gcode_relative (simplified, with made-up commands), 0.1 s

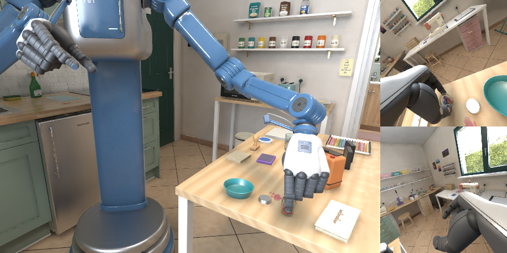R 645 24 1214, 31 73 -61, 95 -27 16, 36, tips 22 26 176, 21 106 178, 9 62 106, -15 58 94, -31 56 85. L 737 569 842, -1 -2 -100, -87 49 0, 14, tips 22 -41 176, 22 -92 178, 9 -62 91, -14 -59 81, -31 -59 74. Camera 1284 186 1239, -95 16 -28, 16 99 1

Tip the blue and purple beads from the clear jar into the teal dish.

T1 G91 G1 X-0.1 Y0.4 Z0.0 A0.0 B0.0 C0.0 S36.0
T2 G91 G1 X-0.4 Y0.8 Z0.5 A0.0 B0.0 C7.4 S0.4
